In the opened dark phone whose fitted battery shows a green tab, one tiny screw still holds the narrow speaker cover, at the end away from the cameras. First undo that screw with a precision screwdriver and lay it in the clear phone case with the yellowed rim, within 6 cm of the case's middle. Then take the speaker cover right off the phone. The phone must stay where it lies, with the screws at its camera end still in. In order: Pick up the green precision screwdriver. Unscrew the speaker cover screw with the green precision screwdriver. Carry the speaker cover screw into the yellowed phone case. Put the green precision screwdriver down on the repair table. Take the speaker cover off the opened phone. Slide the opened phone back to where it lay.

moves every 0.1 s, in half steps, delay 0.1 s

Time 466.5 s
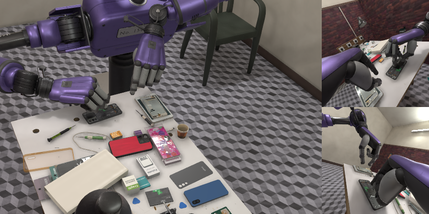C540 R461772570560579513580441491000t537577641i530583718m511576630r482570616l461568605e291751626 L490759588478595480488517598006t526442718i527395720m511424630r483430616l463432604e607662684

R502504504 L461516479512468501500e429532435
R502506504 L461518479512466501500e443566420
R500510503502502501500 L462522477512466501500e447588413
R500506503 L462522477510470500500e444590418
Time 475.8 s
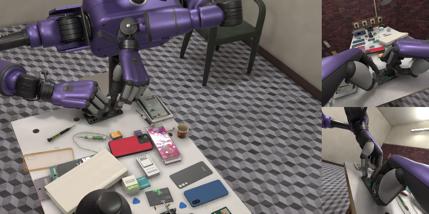C540 R462777570561578513579440490000t537577641i530583718m511576630r482570616l461568605e291751627 L473774580467591476446503584004t526440717i537396719m503423631r483430616l463432604e592690658

Lt497507501
hold
Lt497507502
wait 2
L496506505
L495506506
L495506506
L495506506t498505501
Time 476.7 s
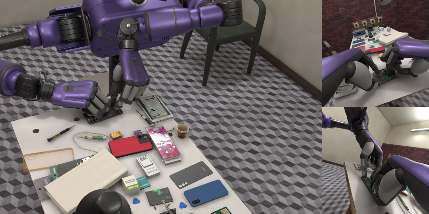C540 R462777570561578513579440490000t537577641i530584718m511576630r482570616l461568605e291751627 L473774580467591476446503584006t525442718i537396719m503423631r483430616l463432604e592690658

hold
Ri502487495 L494504505t499505501
hold
hold
L496504505
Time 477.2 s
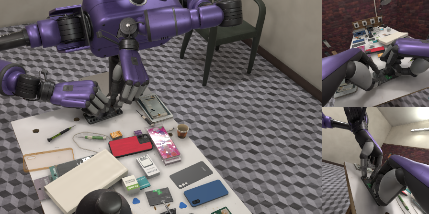C540 R462777570561578513579440490000t537577641i530583718m511576630r482570616l461568605e291751627 L473774580467591476446503584005t526441718i537396719m503423631r483430616l463432604e592690658

Lt499506501
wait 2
L496506502
hold
L496508502t499506501
L496510502
Ri502488495
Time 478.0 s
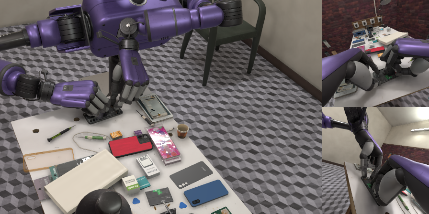C540 R462777570561578513579440490000t537577641i530583718m511576630r482570616l461568605e291751627 L473774580467591476446503584005t526441718i537396719m503423631r483430616l463432604e592690658

L497512500t499506501
Lt499506501
hold
hold
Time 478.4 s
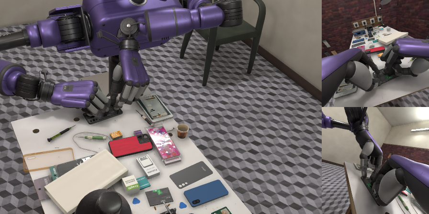C540 R462777570561578513579440490000t537577641i530584718m511576630r482570616l461568605e291751627 L473774580467591476446502584006t527442717i537396719m503423631r483430616l463432604e593690658

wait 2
Ri502487495 L493510502495500496500
L494510505494500495500
Ri502486495 L494510505492500494500t499504502
Ri503484494 L494510505492500494500
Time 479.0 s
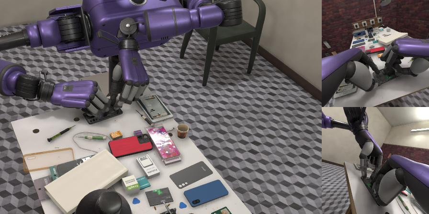C540 R462777570561578513579440490000t537577641i530584718m511576630r482570616l461568605e291751627 L473774580468591475446505584006t526442717i537396719m503423631r483430616l463432604e592690658

Ri503485494
Ri502486495 L494512501497500498500t498505501
Lt498506501
Ri502488495
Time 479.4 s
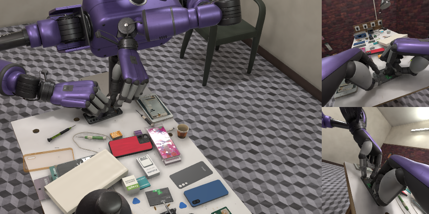C540 R462777570561578513579440490000t537577641i531582717m511576630r482570616l461568605e291751627 L473774581470591472446508584005t527441718i537396719m503423631r483430616l463432604e590688658

Ri502488495
Ri502487495 L496512502495500496500e503524490
Ri503486494 L495510504494500495500e501532486
L494510505492500494500e499534484
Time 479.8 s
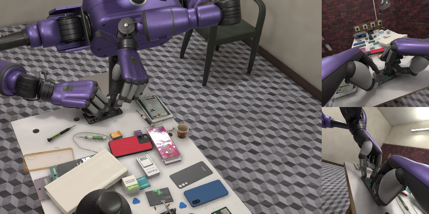C540 R462777570561578513579440490000t537577641i530583718m511576630r482570616l461568605e291751627 L473774581471591471447510584005t527441718i537396719m503423631r483430616l463432604e590690658

Ri502487495 L492510504492500494500e499534484
Lt497505501
hold
Ri502487495
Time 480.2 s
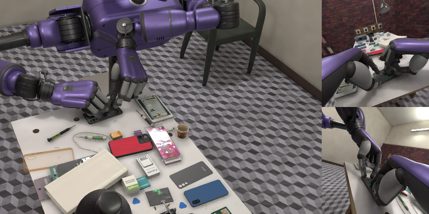C540 R462777570561578513579440490000t537577641i530583718m511576630r482570616l461568605e291751627 L473773581473591467447514584005t526441718i537396719m503423631r483430616l463432604e589692656

Lt498506501
hold
L496512502494500498500
Ri502488495 L495510504491500496500t498507501
L494510505492500494500
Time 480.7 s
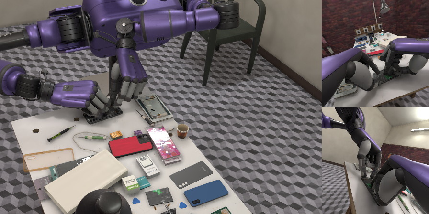C540 R462777570561578513580440490000t537577641i530583718m511576630r482570616l461568605e291751627 L473773581473590466447515584005t526441717i537396719m503423631r483430616l463432604e589692656

L495510504492500494500
Ri502486495
Ri502487495
Ri502486494
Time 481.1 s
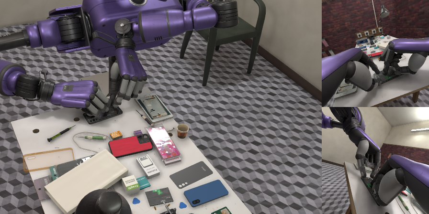C540 R462777570561578513579440490000t537577641i530583718m511576630r482570616l461568605e291751627 L472773581475589462448521583005t526441717i537396719m503423631r483430616l463432604e587691656

Ri502488495 Lt498506502
hold
Le506528489
R498514503 L496514499e509542484
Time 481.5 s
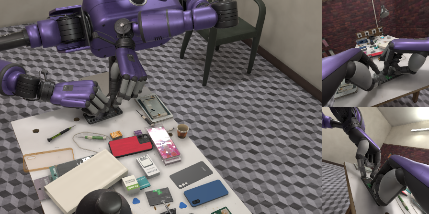C540 R462777570561578513579440490000t537577641i530583718m511576630r482570616l461568605e291751627 L472773581475589462448521583005t526441718i537396719m503423631r483430616l463432604e587691656

R498516503i502487495 L497516498t497507502e510548483
Le509546484
R498518503i502486494 L497518498e507538488
Ri503484493 L498520496e507530490
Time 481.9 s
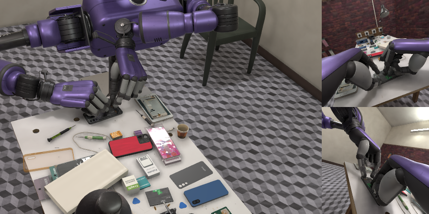C540 R462777570561578512579440490000t537577641i530584718m511576630r482570616l461568605e291751628 L472773581475589463448520583005t526441718i537396719m503423631r483430616l463432604e588697654

R498520503i503483493 Lt498507501e506526492
Ri503485494 L498522496
R498522503i503484494 L498524496
Ri503483493
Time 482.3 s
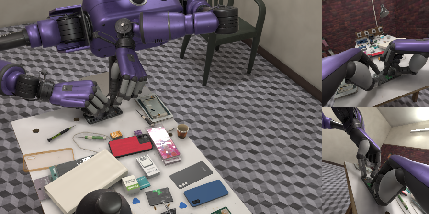C540 R461777570561578512579440490000t537577641i530586718m511576630r482570616l461568605e291752628 L473773581475589463448520583005t527442718i537396719m503423631r483430616l463432604e589698654

Ri503482493 L498524493t497506501
Ri503480492
R499522504
Ri503481492
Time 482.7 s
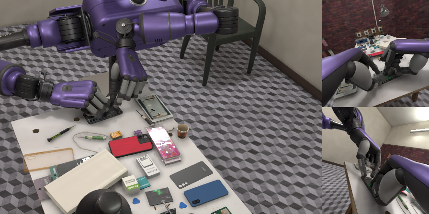C540 R461777570561578512579440490000t537577641i530585718m511576630r482570616l461568605e291752628 L473773581475590463448519583006t527443718i537396719m503423631r483430616l463432604e589698654

hold
Lt497505501
Ri504480492 Lt496504501
hold
L498522496
Ri502481492 L497518498
L497514498t496504501
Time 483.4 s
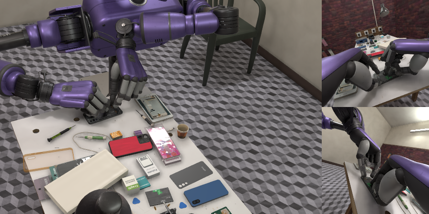C540 R461777570561578512579440490000t537577641i532585719m511576630r482570616l461568605e291752628 L473773581474590463448519583006t527442718i537396719m503423631r483430616l463432604e590698654

L496506499
Ri502480492 L496498499t496503501
L499494494500498500500t497503501
Ri503481492 L503492492503498502500t498502501
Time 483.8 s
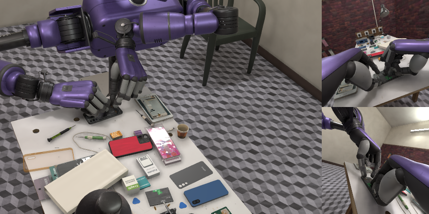C540 R461777571561578513579440490000t537577641i530585718m511576630r482570616l461568605e291752628 L472772581475589463448520583008t524444718i537396719m503423631r483430616l463432604e589698654

Lt501499500
L501498498t503497499
Ri503481492 L498500499t503497499
Ri503480492 Lt502498499
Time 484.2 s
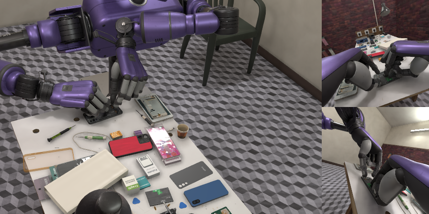C540 R461777571561578512579440490000t537577641i530585718m511576630r482570616l461568605e291752628 L473771580474590464447518583008t524444718i537396719m503423631r483430616l463432604e590698654

hold
hold
Ri503481492 L500502500
L500504500
Ri503482492
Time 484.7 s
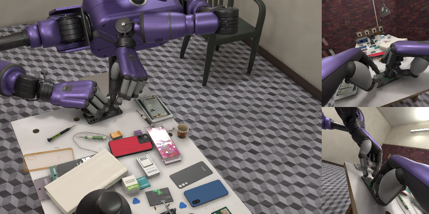C540 R461777571561578513579440490000t537577641i530585718m511576630r482570616l461568605e291752628 L473771580475590464447518583006t526442717i537396719m503423631r483430616l463432604e590698654

Ri503481492
Ri504480492 L497500500501500498500
hold
L501500496502500501500t500510500i499490500
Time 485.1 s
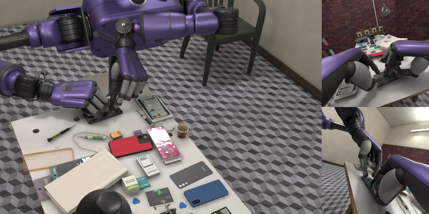C540 R461777570561578512579439490000t537577641i531585718m511576630r482570616l461568605e290752628 L473772580475590464447518583006t526442717i537396719m503423631r483430616l463432604e589698654

Ri502481492 L507500488506500505500t500518500i498481500e526514502
L512500481510500507500t500517500i498481500e533520502
Ri501482492 L512498481510500507500
L513500482508500506500
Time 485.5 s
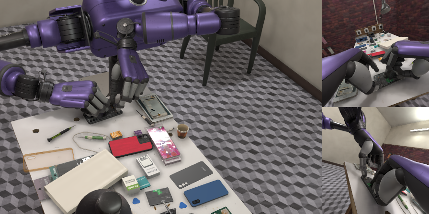C540 R461777570561578512579440490000t537577641i531585718m511576630r482570616l461568605e290752628 L475772577472591469446512583032t526459718i536377719m503424630r483430616l463432604e593699654

Ri502480491 L509500484506500505500
Ri502483493 L507502488505498504500i499500500
L505504494503498502500
Ri502484493 L501504498
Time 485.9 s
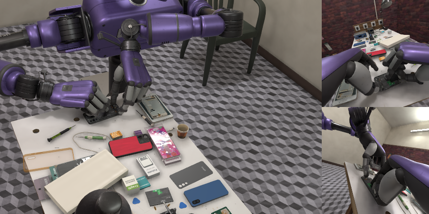C540 R461777571561578512579439490000t537577641i530585718m511576630r482570616l461568605e290752628 L476772574469591473446506584035t526461717i536375719m503424630r483430616l463432604e595701654

hold
L498502499
Ri501486494
hold
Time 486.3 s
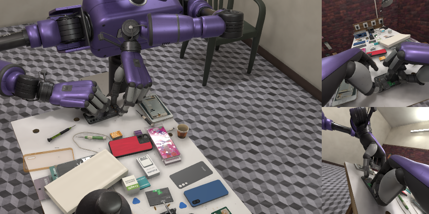C540 R461777571562578512579439490000t537577641i530586718m511576630r482570616l461568605e290752628 L477773574469591474445506584035t526461718i536375719m503424630r483430616l463432604e595702654

Ri501486495
Ri501487495
Ri501486494
Ri502483493
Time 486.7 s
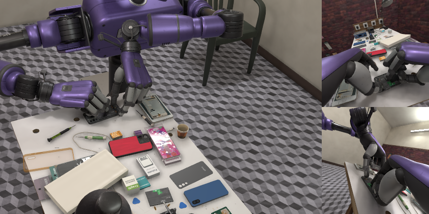C540 R461777571561578513579439490000t537577641i530587718m511576630r482570616l461568605e290752628 L477773574469591473445506584035t526461718i536375719m503424630r483430616l463432604e595702654

Ri501485494 L500500500503500502500
Ri501486495 L501502498508500506500
L504506495512500507500
Ri502484494 L504506495514500508500
Ri502482493 L502508497513500510500e526522502
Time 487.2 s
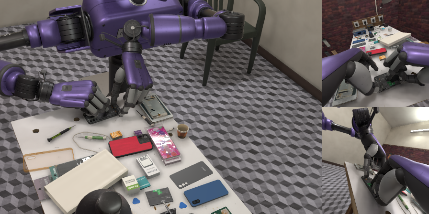C540 R461777571561578512579439490000t537577641i530586719m511576630r482570616l461568605e290752628 L477773574466592478445500584035t526461718i536375719m503424630r483430616l463432604e597704654

L504506498511500508500e524510505
Ri503480492 L503502500508500506500
L501500498503500502500
hold
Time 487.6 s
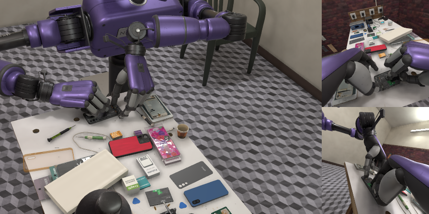C540 R461777571561578513579440490000t537577641i530585718m511576630r482570616l461568605e290752628 L477775574460591487446488583035t526461718i536375719m503424630r483430616l463432604e600705655

R500522503
hold
L499502502
L499506502
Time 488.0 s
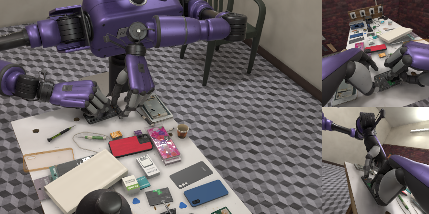C540 R461777571561578513579440490000t537577641i530585718m511576630r482570616l461568605e291752628 L477775574460591487446488583035t526461718i536375719m503424630r483430616l463432604e600705655

L500510500
L498512499
L498514499
L497514500i498501500
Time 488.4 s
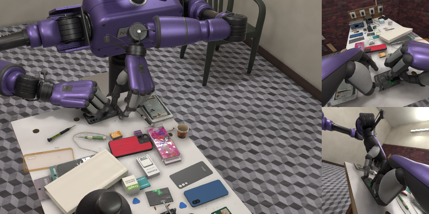C540 R461777571561578513579440490000t537577641i530585718m511576630r482570616l461568605e291751628 L478776574460591487446488583036t527461718i536375719m503424630r483430616l463432604e601706655

Li497500500
L497512500i496500500
Li495501500
L497510500i494501500
Li494501500
Li493501500
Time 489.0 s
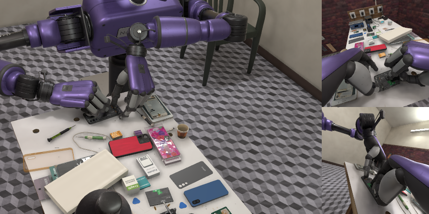C540 R461777571561578513579440490000t537577641i530585718m511576630r482570616l461568605e291752628 L478775574460591487446489583035t526462718i534375719m504425629r483430616l463432604e601706655

Li493501500
Li492501500
Li492501500
hold
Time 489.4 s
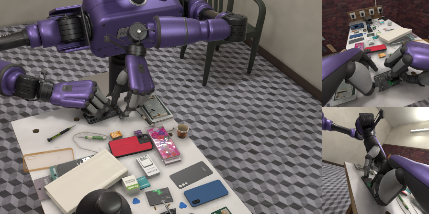C540 R461777571561578513579440490000t537577641i530585718m511576630r482570616l461568605e291752628 L477775573460591486446489584035t526462718i532375720m504426628r483430616l463432604e600706655

L499512504t500499500i491501499m499498502
L498512506501498498500m499498502
L496510505500498497500i491502499
L496510505500500497500i493502500m499498502
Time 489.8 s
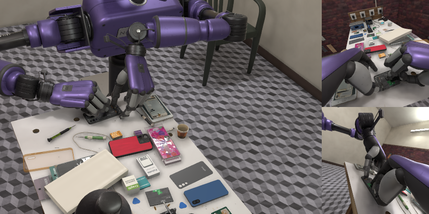C540 R461777571561578513579440490000t537577641i530585718m511576630r482570616l461568605e291752628 L477775574461591485446490584034t526461717i530374720m504427627r483430616l463432604e600706655

L496510505500500497500i493503499
L496510505i493504499m498498502
L495510506500500497500t499502501i493505499
Li494506499
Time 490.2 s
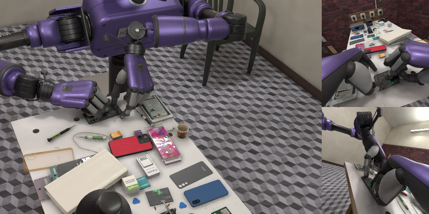C540 R461777571561578513579440490000t537577641i530585718m511576630r482570616l461568605e291752628 L477775574462591484446492584032t527459717i527372720m504428625r483430616l463432604e599705655

L496510505500498497500i495507499m499498502
L496510502t498505501i496508499m499496505
Lt498506501i497509499m499498502
Lt498507501i504506499m499495506
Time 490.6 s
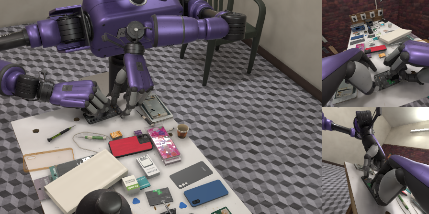C540 R461777571561578513579440490000t537577641i530585718m511576630r482570616l461568605e291752628 L477775575463591483445493583031t527457717i526371720m504429624r483430616l463432604e599705655

Lt497508500i506505499m499498502
Lt497508501i506503500m499495505
Lt497508501i503502500m500498502
Lt497509501i502502500
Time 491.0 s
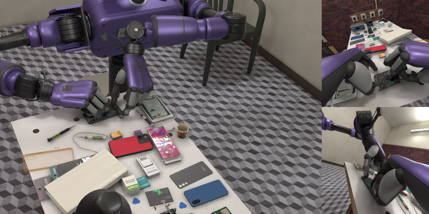C540 R461777571561578513579440490000t537577641i530585718m511576630r482570616l461568605e291752628 L477775575463591483445493583032t527458717i532374720m503427626r483429616l462432604e599705655

Lm501499502
Lt497509501r499500500
L496510505
L495510506m500498502
Li499501500
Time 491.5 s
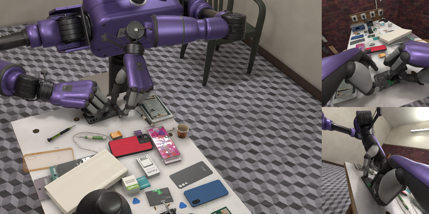C540 R461777571561578513579440490000t537577641i530584718m511576630r482570616l461568605e291752628 L477775575463591483445493583035t527461718i535374720m504425628r482430616l462432604e599705655

Lt496508501
Lm500499502
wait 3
L495510504t496507500
hold
L494510505
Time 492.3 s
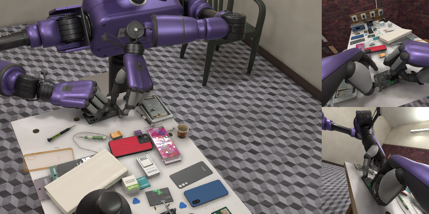C540 R461777571561578513579440490000t537577641i530584718m511576630r482570616l461568605e291752628 L477775575463591483445493583037t526463718i535373720m503425629r482430616l462432604e599705654

Lt498503501
Lt498503501
hold
Lt499504500
hold
Lt499504500
Li500502500
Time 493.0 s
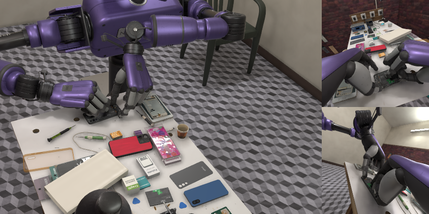C540 R461777571561578513579440490000t537577641i530584718m511576630r482570616l461568605e291752628 L476775575463591483445493583036t526462718i535373720m503425629r482430616l462432604e598705654

hold
Lt500503501m499499501
hold
L498508503
L496510502m500499501
hold
L494512501
hold
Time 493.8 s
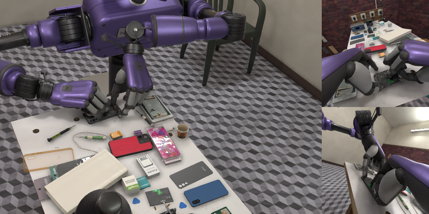C540 R461777571561578513579440490000t537577641i530584718m511576630r482570616l461568605e291752628 L476775575463591484445493583036t526461718i536373720m503425629r482429616l462432604e598705654

Lt500504500r501500500
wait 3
L496510502
hold
hold
Lt499503501
Lr499500500
Lt500502501
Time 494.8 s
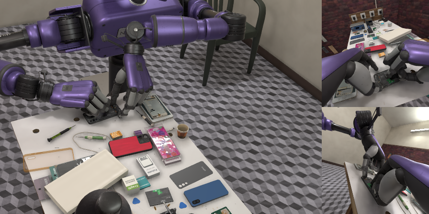C540 R461777571561578513579440490000t537577641i530584718m511576630r482570616l461568605e291752628 L476775576462591484446492584036t526461718i536373720m503425629r482429616l462432604e599705654

L495510504495500496500
L495508504494500495500
L493508502492500494500
L493508502492500494500
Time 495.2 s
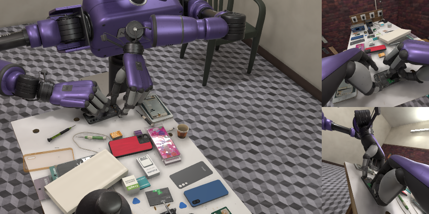C540 R461777571561578513579440490000t537577641i530584718m511576630r482570616l461568605e291752628 L476775576464591482446495584036t527461718i536373720m503425629r482430616l462432604e598704654

Lr501500500
hold
hold
hold
Lt501503500
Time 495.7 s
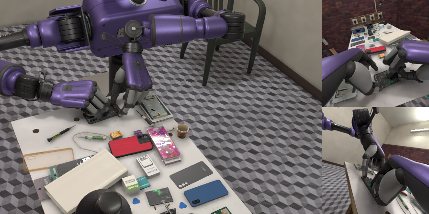C540 R461777571561578513579440490000t537577641i530584718m511576630r482570616l461568605e291752628 L476775576465592480446497584036t527462717i536373720m503425629r483429616l462432604e598703654

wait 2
Lt501502501
L495510504r499500499
L495508504495498496500
L493508502494498495500
L492508504492498494500
L493508502492500494500e492502497
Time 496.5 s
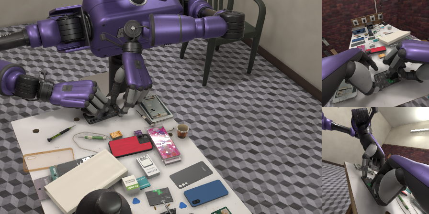C540 R461777571561578513579440490000t537577641i530584718m511576630r482570616l461568605e291752628 L476775576466592479446499584035t527461718i536373720m503425629r482429616l462432604e597703655

L493508502e497504498
Lt502503500
Lr501500500
Lt502504500
Lt502504501
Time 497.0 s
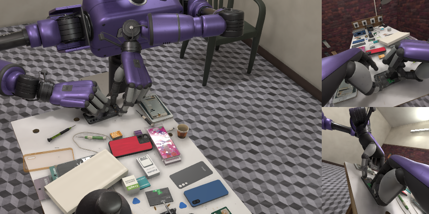C540 R461777571561578513579440490000t537577641i530584718m511576630r482570616l461568605e291751628 L476774576468592477446502584036t527461718i536373720m503425629r483429616l462432604e596701655

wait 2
L493510502494498498500
L495508504492498497500
L492508504492498494500
L492508504492498494500r499500500
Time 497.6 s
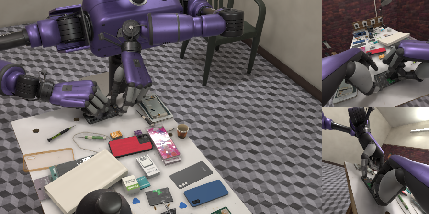C540 R461777571561578513579440490000t537577641i530584718m511576630r482570616l461568605e291751628 L476774576468591475446504584036t527461718i536373720m503425629r483429616l462432604e596700655

hold
L494510501t502505500
hold
hold
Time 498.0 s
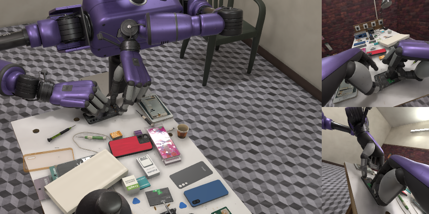C540 R461777571561578513579440490000t537577641i530584718m511576630r482570616l461568605e291751628 L476774577470591472446508584035t527461718i536373720m503425629r482430616l462432604e594699655

Lt501505501
hold
Lr501500500
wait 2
L493510502495498496500
hold
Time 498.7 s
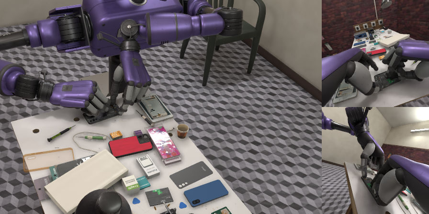C540 R461777571561578513579440490000t537577641i530584718m511576630r482570616l461568605e291751628 L476774576470591472446508584036t527461718i536373720m503425629r483429616l462432604e594699655

L493508502494500495500
hold
Lr499500500
L493510502496498499500
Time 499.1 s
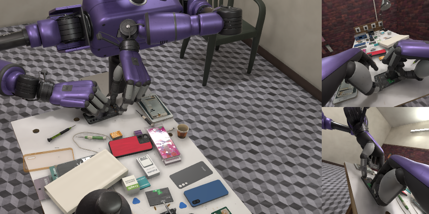C540 R461777571561578513579440490000t537577641i530584718m511576630r482570616l461568605e291751628 L476773577472591470446510584036t527461718i536373720m503425629r483429616l462432604e593698655

hold
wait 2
R500524503 L494510501
R500526503 L494510501498498499500
R500528503 Lr501500500
